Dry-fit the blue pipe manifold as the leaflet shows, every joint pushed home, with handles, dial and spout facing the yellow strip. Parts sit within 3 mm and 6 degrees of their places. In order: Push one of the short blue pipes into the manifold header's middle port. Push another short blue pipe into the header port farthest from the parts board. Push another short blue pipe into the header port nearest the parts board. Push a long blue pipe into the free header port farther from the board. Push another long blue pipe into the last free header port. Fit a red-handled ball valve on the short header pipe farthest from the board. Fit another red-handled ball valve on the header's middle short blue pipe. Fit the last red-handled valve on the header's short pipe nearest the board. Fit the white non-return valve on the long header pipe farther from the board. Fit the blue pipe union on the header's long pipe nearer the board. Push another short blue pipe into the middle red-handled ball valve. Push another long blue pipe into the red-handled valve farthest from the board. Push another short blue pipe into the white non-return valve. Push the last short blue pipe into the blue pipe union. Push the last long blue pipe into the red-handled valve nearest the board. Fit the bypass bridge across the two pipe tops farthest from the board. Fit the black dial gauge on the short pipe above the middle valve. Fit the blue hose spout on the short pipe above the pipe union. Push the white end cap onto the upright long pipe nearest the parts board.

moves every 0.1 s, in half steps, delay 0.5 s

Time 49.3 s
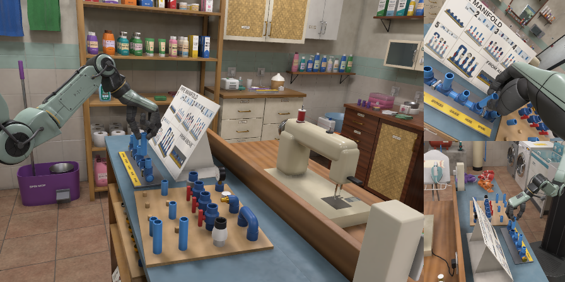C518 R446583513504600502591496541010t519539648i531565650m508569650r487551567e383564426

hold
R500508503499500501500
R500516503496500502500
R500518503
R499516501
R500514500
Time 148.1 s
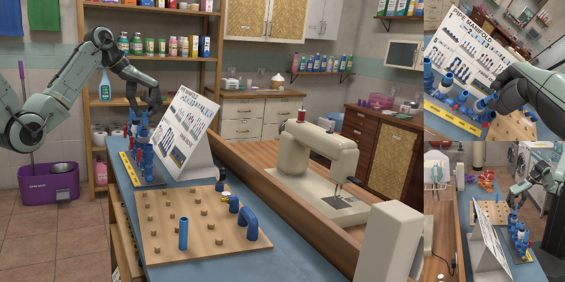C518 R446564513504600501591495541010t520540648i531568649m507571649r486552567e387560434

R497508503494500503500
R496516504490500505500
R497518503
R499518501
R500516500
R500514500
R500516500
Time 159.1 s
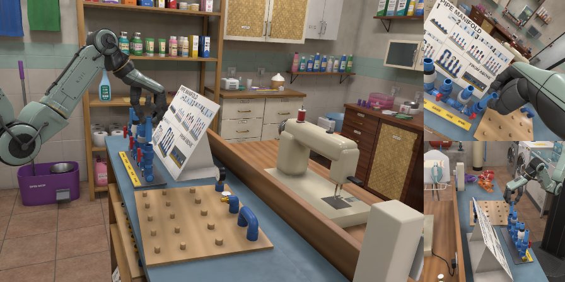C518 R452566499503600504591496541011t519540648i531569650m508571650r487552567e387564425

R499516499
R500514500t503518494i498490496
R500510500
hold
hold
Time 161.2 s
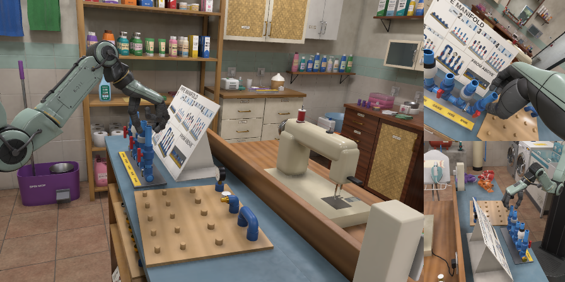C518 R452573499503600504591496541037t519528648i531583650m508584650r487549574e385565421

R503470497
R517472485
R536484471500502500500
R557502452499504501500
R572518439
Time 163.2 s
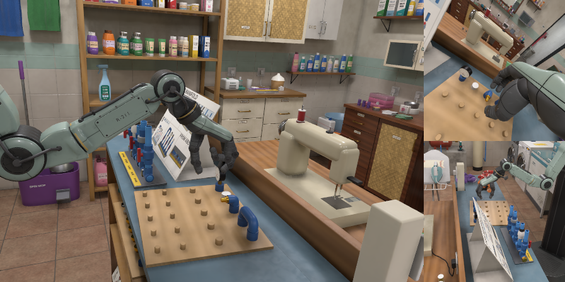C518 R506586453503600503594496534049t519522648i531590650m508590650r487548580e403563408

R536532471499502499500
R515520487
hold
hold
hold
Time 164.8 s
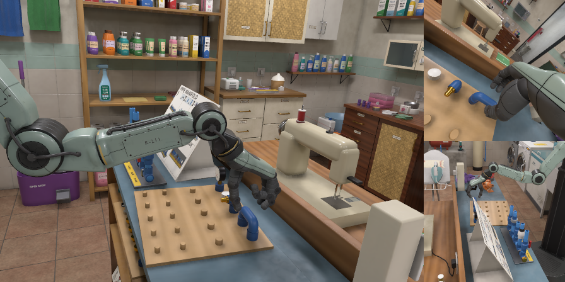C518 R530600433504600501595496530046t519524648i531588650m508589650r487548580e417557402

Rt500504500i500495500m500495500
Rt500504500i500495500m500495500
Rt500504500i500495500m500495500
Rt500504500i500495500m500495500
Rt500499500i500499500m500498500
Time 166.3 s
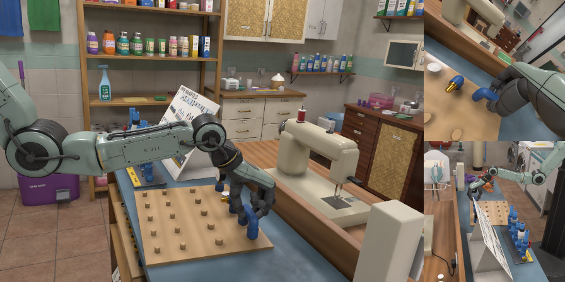C518 R530603433504600501595496530019t520536648i531574650m508574649r487549574e416557402

R438458571500498500500
R437468575
R436474577r500501498
R436472577501496501500
R436472577
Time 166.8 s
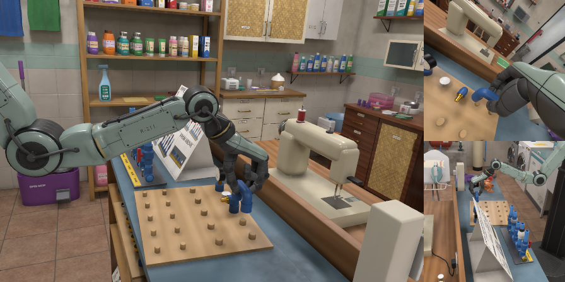C518 R522588442505600501595495530019t520535648i531573650m509574650r487550570e413559405

R436472577499498501500
R436472577499498501500
R436472577
R435474574501496501500
R435472574
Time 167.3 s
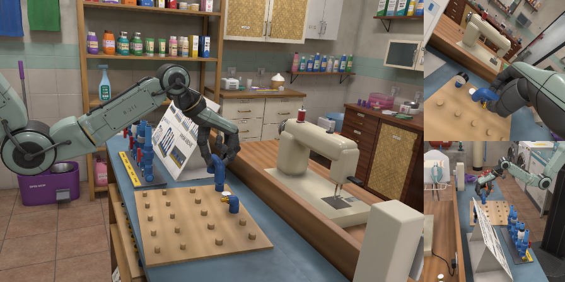C518 R504579463505600502594495532019t520535648i531573650m509574650r487551567e405561412

R437472575
R437472575499498501500
R437472575499496501500
R437472575
R434472575501498501500
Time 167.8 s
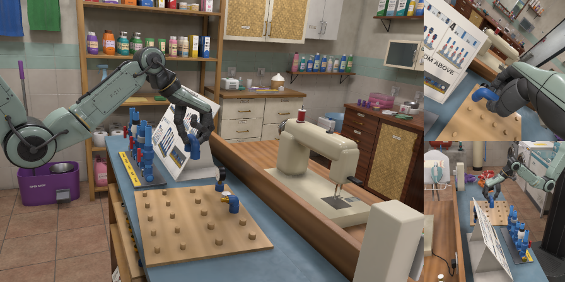C518 R488573482505600502594495534019t520535648i531573650m509574650r487551567e401561419

R434472575501496501500
R437472575
R437474575500498500500
R437472575500498500500
R435472574501496501500
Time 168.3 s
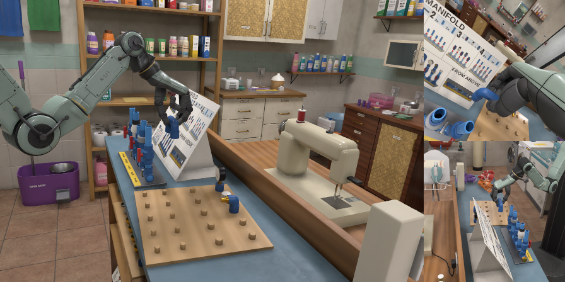C518 R470565503505600501593495536019t520535648i531573650m509574650r487551567e397559430

R435472574
R435472574500498500500
R437474575500498500500
R437482575501496501500
R441492568
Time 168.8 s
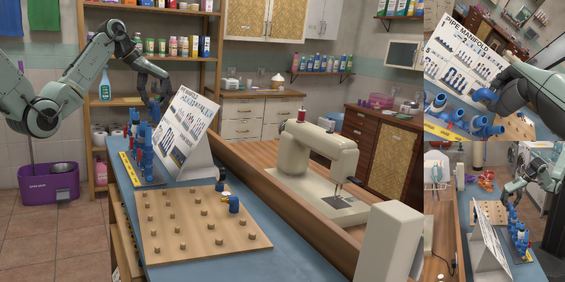C518 R452557524505600502592495538019t520535648i531573650m509574650r487551567e392553444

R459510546
R479524525
R493518510
R499506501
hold
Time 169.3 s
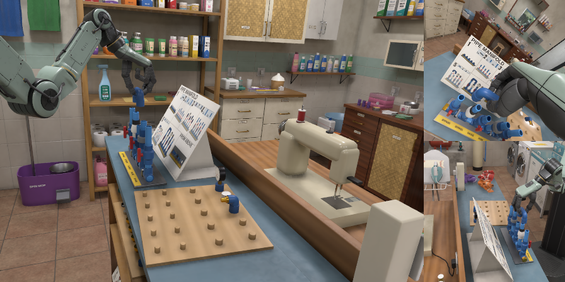C518 R432551546504600502591496541019t520535648i531573650m509574650r487551567e385543460

hold
hold
hold
hold
R503508500499498499500
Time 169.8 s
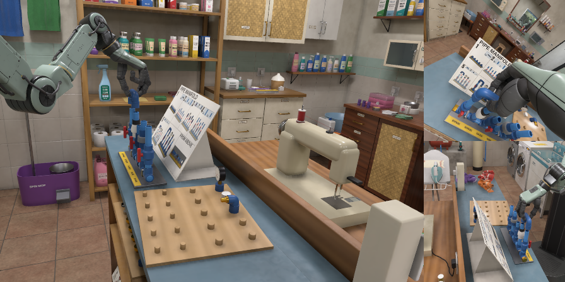C518 R430554550504600502591495541019t520535648i531573650m509574650r487551567e383543461

R504516498497498497500
R501518499
R500516500
R500514500
R501514499
R500518500
R500520500
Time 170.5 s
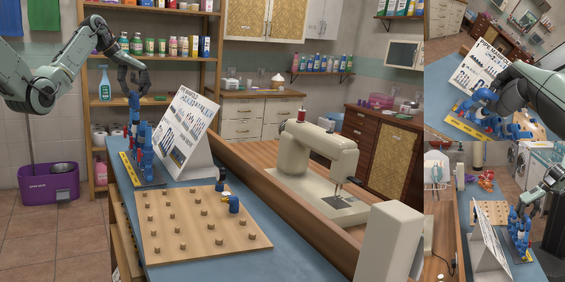C518 R430556550505600501591495542019t520535648i531573650m509574650r487551567e383544460

R500516500
R499514499
R499508499
hold
hold
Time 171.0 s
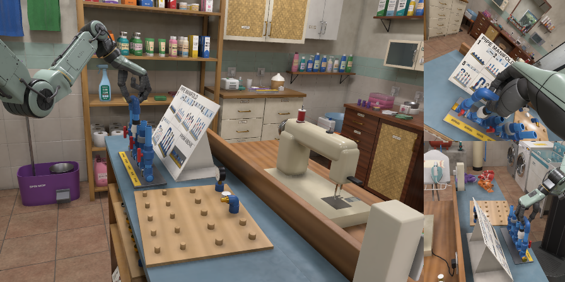C518 R430561550505600501591495542019t520535648i531573650m509574650r487551567e382545458

R500502500t501514496i499493498m499493497r500501500
R500500500t500505499i499498499m500498499
R500500500t500499500i500501500m500501500r500499500
Rr500499500
Rt500499500i500501500m500501500
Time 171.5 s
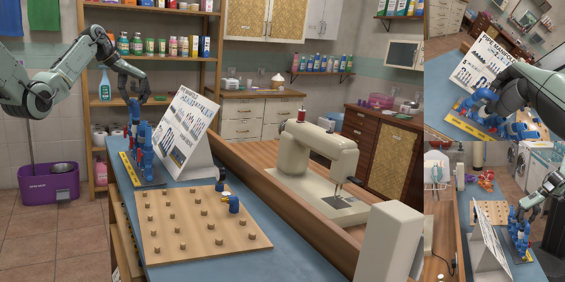C518 R430563550505600502591495542019t520535648i531573650m509574650r487551567e382546458

Ri500501500
Rt500497500i500503500m500503500
Rt500493500i500508500m500508500r500499504
Rt500490500i500511500m500511500r500499506
Ri500510500m500509500r500498509
Rt500497500r500499507
Rr500499506
Rr500500503
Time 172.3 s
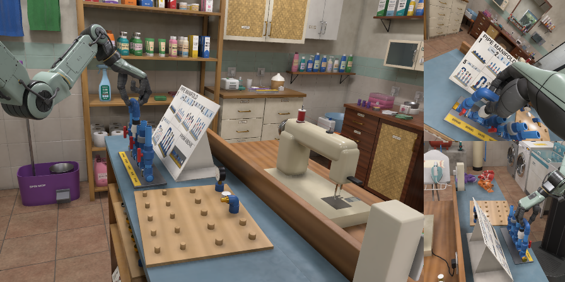C518 R430563550505600501591495542029t519530648i531578650m509579650r487550568e382546458

R500496500
R500482500r500500501
R500466500
R506460497
R515462490
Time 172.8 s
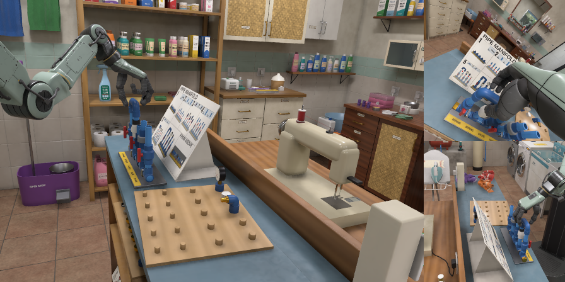C518 R430563550505600501591495542045t519524648i531588650m509588650r487548578e382546458

R537476472499502501500
R561490453499504501500
R575506444500504500500
R579518443
R579522443500504500500
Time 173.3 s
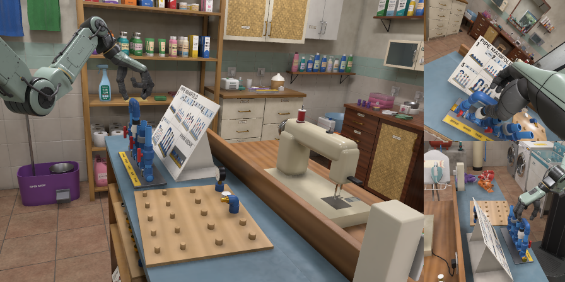C518 R431556549505600501591495542045t519524648i531588650m509588650r487548580e383544460

R578524441
R578522441500504500500
R578524441500504500500
R579522443500504497500
R578524441499504499500
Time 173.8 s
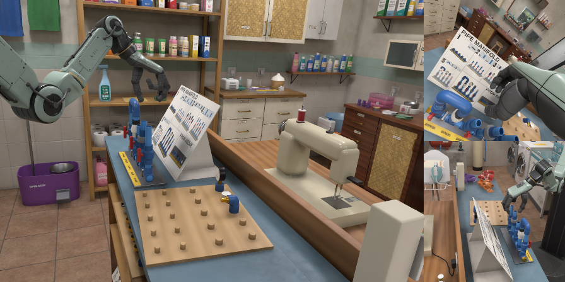C518 R451557534504600501592496539045t519524648i531588650m509588650r487548580e392548452

R578522441500504500500
R578522441
R578522441501504499500
R578524441
R576524443500504500500
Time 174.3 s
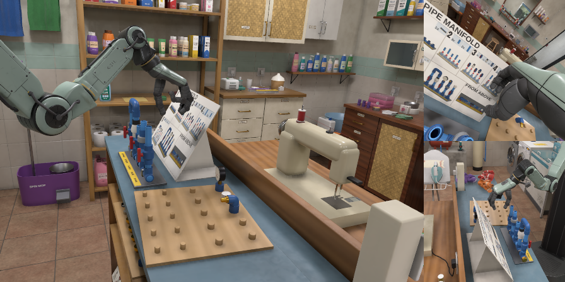C518 R473564518505600500593496536045t519524648i531588650m509588650r487548580e401551442

R576526443500504500500
R575532444500504497500
R569544450500504497500
R555562459
R539574471500502500500
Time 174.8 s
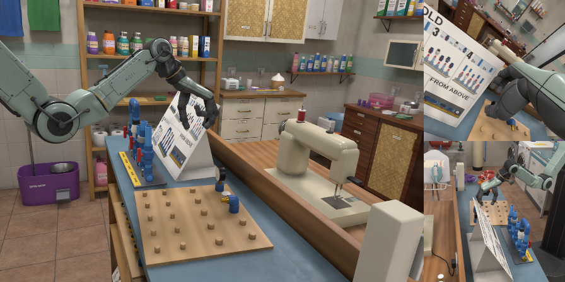C518 R493569503504600501594496533045t519524648i531588650m509588650r487548580e407552435

R521568484
R507550496
R500526500
R497508500
hold
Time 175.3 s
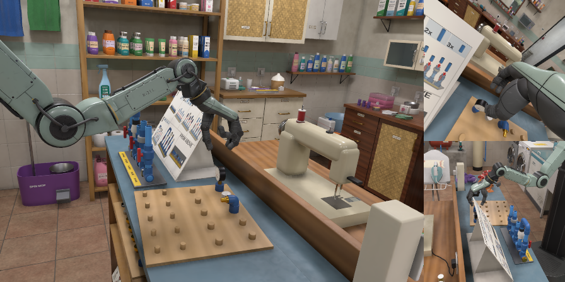C518 R512585489504600501595496530045t519524648i531588650m509588650r487548580e415552427

hold
hold
hold
hold
R499516501t500503500i500497500m499496500
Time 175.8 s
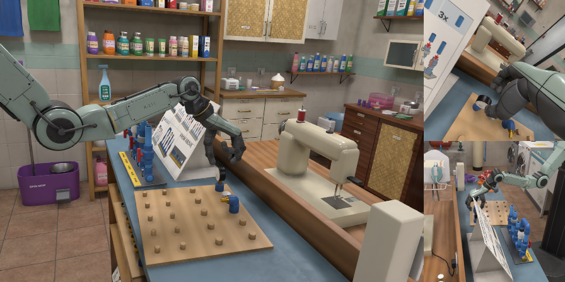C518 R513592488504600501595496530045t519524648i531588650m509588650r487548580e414552426

R497534503503500500500t500505500i500495500m499495500
R497544503m500495500
R499540501t500504500i500495500m500495500
R500528500t500504500i500495500m500495500
R500516500i500495500m500495500
Rt500504500i500495500m500495500
R499502499t500504500i500495500m500495500
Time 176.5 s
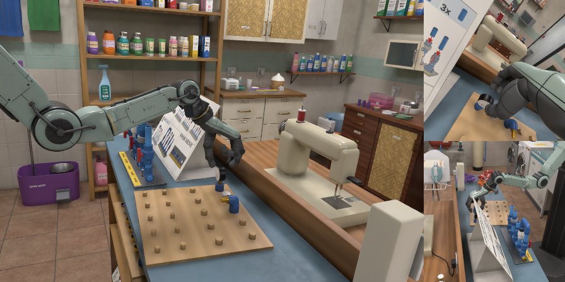C518 R513595489504600501595496530040t519526648i531586650m508585650r487548580e413553426

Rt500504500i500495500m500495500
R500500500t500504500i500495500m500495500
Rt500504500i500495500m500495500
Rt500499500i500495500m500499500
Rt500506498i499497499m500497498r500500499
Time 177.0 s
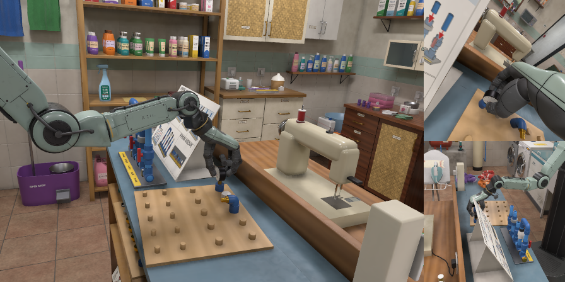C518 R513602489504600502595495530027t519532649i531578650m508577650r487548580e412554425

Rt501514496i498495498m500494497r500500497
Rt502521494i498493497m499492496r500500496
Rr500500496
R500496500i499491497m499491496r500500496
R500484500r500500497
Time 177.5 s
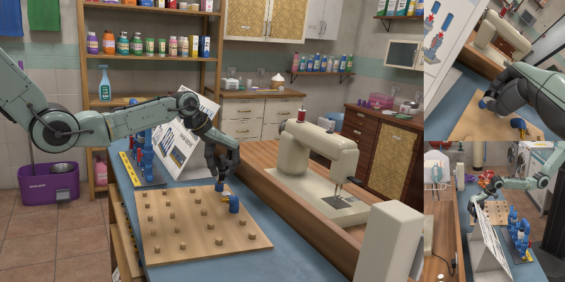C518 R513602489504600502595495530018t519535649i531572650m508571651r487548580e412554425

R499468501r500500497
R490462505r500501497
R479460510
R457456522500498500500r500501497
R437450534499496501500
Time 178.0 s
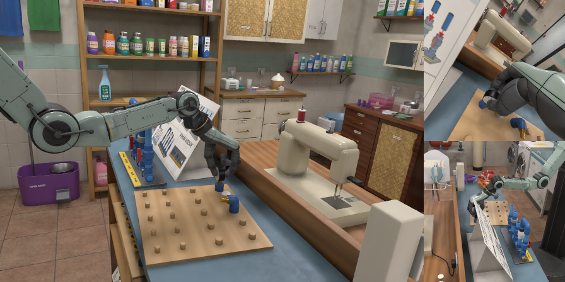C518 R512602489504600502595495530015t519537648i531572650m508571650r487548575e412554425

R426450540499496501500
R421452543500496500500r500502499
R421456543500496500500
R421454543499496501500
R421454543499496501500
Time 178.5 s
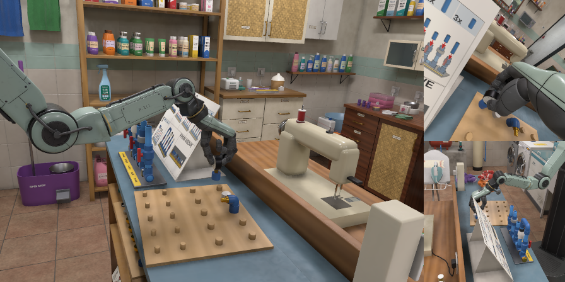C518 R507592491505600502595495530015t519537648i531571650m508571650r487549570e410555426

R421456543499496501500
R421456543499496501500
R422454545499496501500
R422454545499496501500
R421454543500496503500
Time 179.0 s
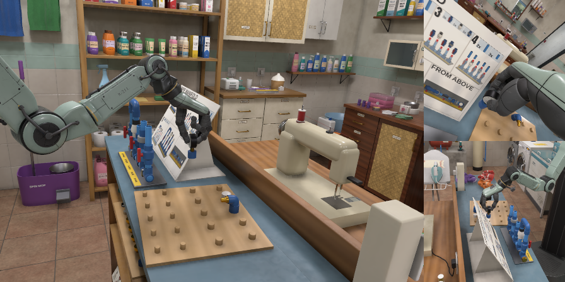C518 R486579503505600502594495534015t519537648i531571650m508571650r487551568e402557430

R421454543501496501500
R422456542500496500500
R422464542499496501500
R429476540499496501500
R448500528
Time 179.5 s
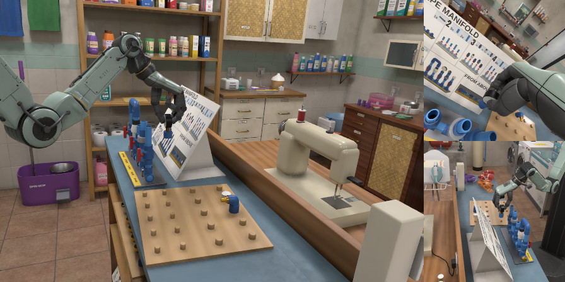C518 R462565516505600502593495537015t519537648i531571650m508571650r487551568e394556439

R472518515501498501500
R490516505
hold
R500500500
hold
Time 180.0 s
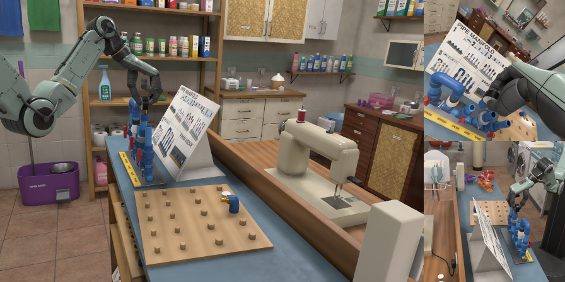C518 R441556527505600502591495540015t519537648i531571650m508571650r487551568e387553446

hold
hold
hold
R503506500499496501500
R504514501499494501500
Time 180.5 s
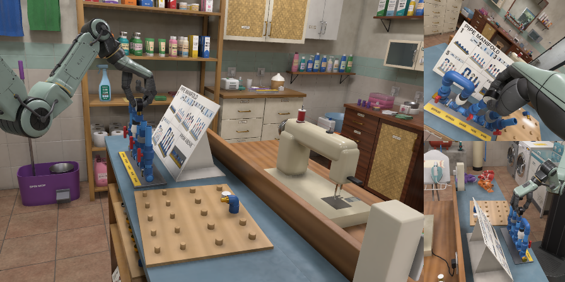C518 R439559528504600502591495541015t519537648i531571650m508571650r487551568e386554446

R501518501500496503500
R500516500
R500514500500500500500
R500516500
R500518500
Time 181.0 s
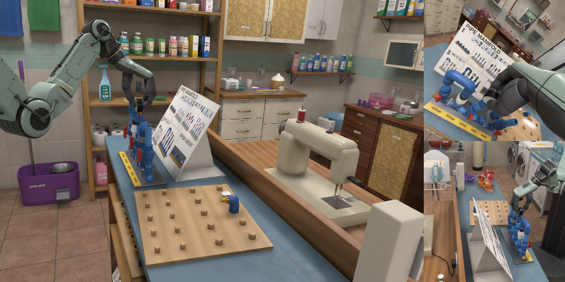C518 R439560528504600502590496543015t519537648i531571650m508571650r487551568e386554445

R501518499
R501516499
R500514500
R500508500
hold
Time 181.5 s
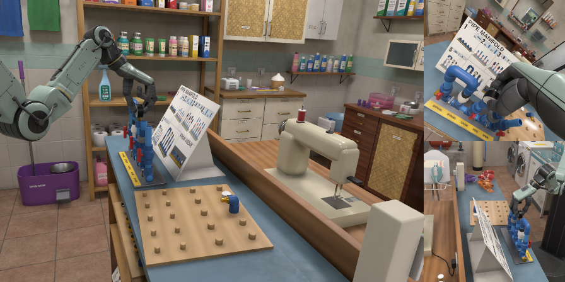C518 R440565528503600502590497544015t519537648i531571650m508571650r487551568e386555443

hold
R500502500t501514496i499493498m500494498r500500499
R500500500t500505499i500498499m500498499r500500499
R500500500t500499500i500501500m500501500r500500501
Rr500500501
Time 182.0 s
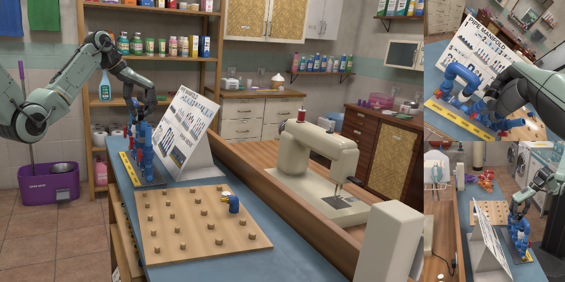C518 R440567528503600502590496544015t519537648i531571650m508571650r487551568e385556442

Rt500499500i500501500
R500500500i500501500m500501500
Rt500497500i500503500m500503500
Rt500493500i500508500m500510500r500499503
Rt500490500i500511500m500512500r500499506
Rt500490500i500512500m500512500r500499506
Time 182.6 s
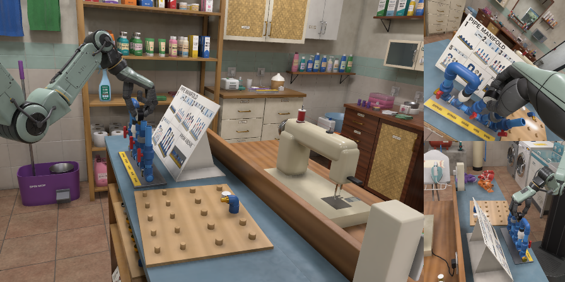C518 R440567528503600502590497544018t519535649i531573650m508572650r487551568e385556442

Rt500490500i500511500m500511500r500499506
Rt500489500i500511500m500511500r500498505
Rt501489500i500511500m500511500r500499504
R500494500t501489500i500511500m500511500
R500478500i500508500r500500501
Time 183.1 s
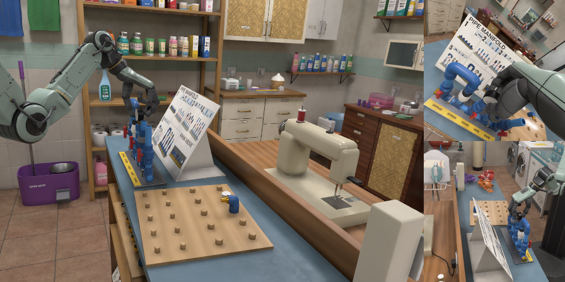C518 R440567528503600502590497544037t519527649i531583650m508583650r487550573e385556442

R501462499
R505462489t500499500
R512472476
R526494450499502501500
R533512430499504501500
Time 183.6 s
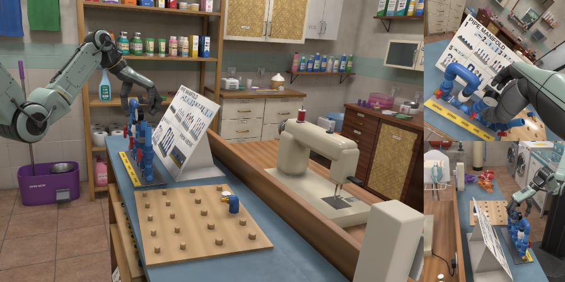C518 R440566528503600502590497544071t520511649i531600650m508601650r487549579e385556442

R531518436
R527518448499502501500
R532522445499504501500
R542528432499504501500
R555532425499504501500
